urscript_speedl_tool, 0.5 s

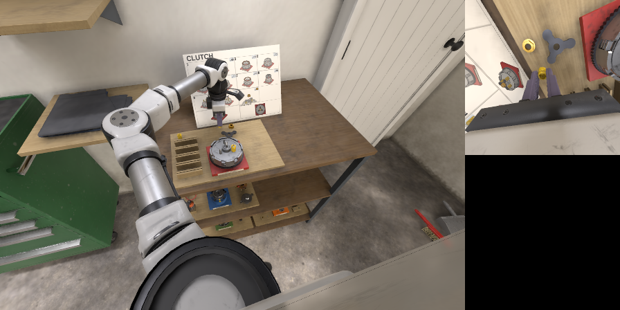R -55 519 612, 0 100 0, 9 0 -100, 16. Camera 582, 0 77 64, 100 0 0

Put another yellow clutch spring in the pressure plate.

speedl(in_tool([-0.003, 0.179, -0.101, -0.01, -0.01, -0.51]), a=5)
rq_move(255)
